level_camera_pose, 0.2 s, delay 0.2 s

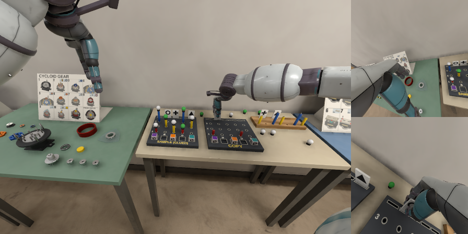R 267 471 730, 8 99 -7, 9 6 99, 0, tips 21 48 153, 34 67 155, 9 68 154. L -249 143 419, 0 100 0, 50 0 -86, 119, tips 22 14 152, 30 -130 154, 6 -130 154. Base. Camera 1351, 0 56 83, 100 0 0
R567618432508599493509506599000t500500500i500500500m500500500 L438536355500600500550500414119t500500500i500500500m500500500 B500500500

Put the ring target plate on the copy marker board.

R566619431505600501509498600000t504523491i496487495m498488494
